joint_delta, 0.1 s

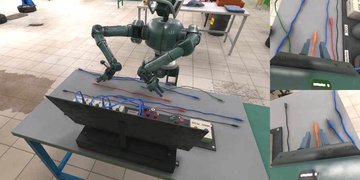R joints 106 49 -132 106 69 -98 -30, 422 -408 59, -4 -72 -70, -100 4 1, 32. L joints 101 -9 -127 77 100 -100 -16, 445 73 57, 4 70 -71, 100 -5 0, 32. Torso joints 436. Base. Camera 1279 110 779, -73 -20 -65, -27 96 1

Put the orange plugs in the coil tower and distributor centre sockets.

R491505506499492501500500 L499501499500498502500500 T499 B500500500
